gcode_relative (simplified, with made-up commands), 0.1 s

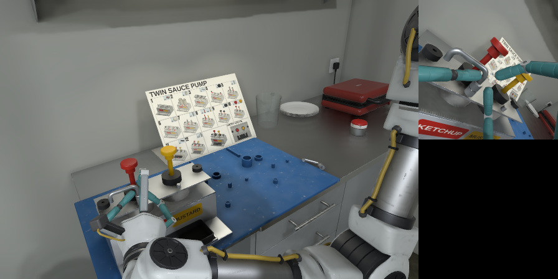R 549 -305 182, 23 -97 2, -94 -22 27, 23, tips 0 -18 167, 16 9 167, -15 9 167. Base. Camera 381 203 525, 1 -90 -43, -100 2 -6

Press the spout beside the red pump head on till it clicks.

G91 G1 X-0.8 Y5.2 Z1.6 A-1.1 B0.1 C1.0 S22.7
